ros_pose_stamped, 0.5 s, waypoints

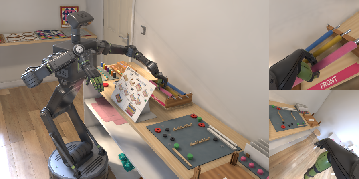R 402 -269 1171, 0 0 -100, 100 -8 0, 96, tips 15 -12 123, 21 106 124, 4 106 125, -13 107 122, -28 104 102. L 506 470 906, 0 -1 -100, -49 -87 1, 23, tips 15 -24 125, 23 -62 126, 7 -62 126, -10 -43 56, -22 -42 51. Base. Camera 1298 -1377 1857, -44 78 -44, 85 52 6
right_pose: {position: {x: 0.4016, y: -0.2690, z: 1.1711}, orientation: {x: 0.735, y: 0.678, z: -0.001, w: 0.002}}
right_gripper: {position: 0.0960}
right_thumb: {thumb_x: 0.0150, thumb_y: -0.0121, thumb_z: 0.1231}
right_index: {index_x: 0.0211, index_y: 0.1057, index_z: 0.1242}
right_middle: {middle_x: 0.0040, middle_y: 0.1063, middle_z: 0.1253}
right_ring: {ring_x: -0.0125, ring_y: 0.1067, ring_z: 0.1216}
right_little: {little_x: -0.0282, little_y: 0.1044, little_z: 0.1022}
left_pose: {position: {x: 0.5055, y: 0.4704, z: 0.9060}, orientation: {x: 0.967, y: -0.253, z: 0.001, w: 0.004}}
left_gripper: {position: 0.0229}
left_thumb: {thumb_x: 0.0150, thumb_y: -0.0243, thumb_z: 0.1247}
left_index: {index_x: 0.0234, index_y: -0.0620, index_z: 0.1255}
left_middle: {middle_x: 0.0066, middle_y: -0.0625, middle_z: 0.1259}
left_ring: {ring_x: -0.0100, ring_y: -0.0429, ring_z: 0.0559}
left_little: {little_x: -0.0219, little_y: -0.0421, little_z: 0.0508}
base: {forward: 0.0000, left: 0.0000, turn_left: 0.000}

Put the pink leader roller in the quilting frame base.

right_pose: {position: {x: 0.4017, y: -0.2692, z: 1.1710}, orientation: {x: 0.735, y: 0.678, z: 0.000, w: 0.002}}
right_thumb: {thumb_x: 0.0149, thumb_y: -0.0120, thumb_z: 0.1231}
left_pose: {position: {x: 0.5055, y: 0.4704, z: 0.8969}, orientation: {x: 0.967, y: -0.253, z: 0.001, w: 0.004}}
left_gripper: {position: 0.0081}
left_thumb: {thumb_x: 0.0167, thumb_y: -0.0394, thumb_z: 0.1214}
left_index: {index_x: 0.0221, index_y: -0.0532, index_z: 0.1226}
left_middle: {middle_x: 0.0063, middle_y: -0.0563, middle_z: 0.1236}
left_ring: {ring_x: -0.0103, ring_y: -0.0423, ring_z: 0.0562}
left_little: {little_x: -0.0214, little_y: -0.0417, little_z: 0.0510}
base: {forward: 0.0001, left: -0.0002, turn_left: 0.000}
